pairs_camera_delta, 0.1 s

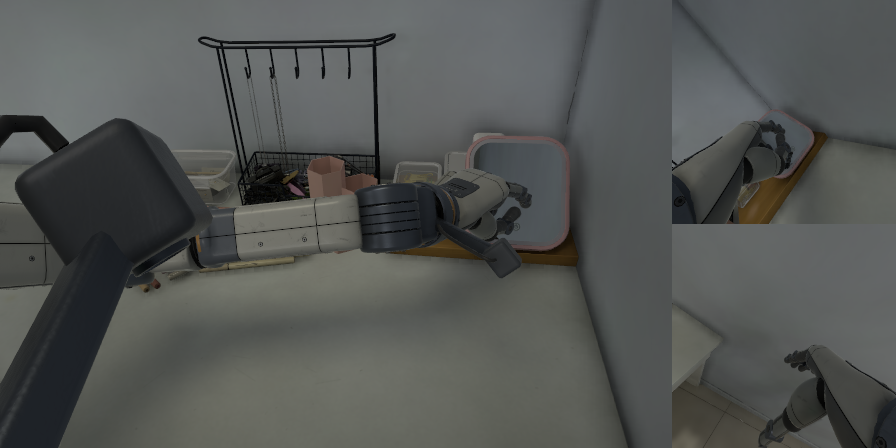R 40 187 108, 7 81 59, 98 6 -20, 96, tips 15 -12 123, 21 106 124, 4 106 125, -13 107 122, -28 104 102. L 194 17 616, 39 51 77, -58 79 -23, 0, tips 33 -78 95, 29 -110 121, 5 -41 64, -10 -37 58, -22 -37 54. Camera 474, -7 -81 -59

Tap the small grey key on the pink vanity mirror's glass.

R: position x=+0 y=+0 z=+0 | L: position x=+1 y=+3 z=+4 rotation rx=+0.0 ry=+0.0 rz=+0.1 thumb thumb_x=-1 thumb_y=-1 thumb_z=+0 index index_x=+0 index_y=+0 index_z=+0 middle middle_x=+0 middle_y=+0 middle_z=+0 ring ring_x=+0 ring_y=+0 ring_z=+0 little little_x=+0 little_y=+0 little_z=+0
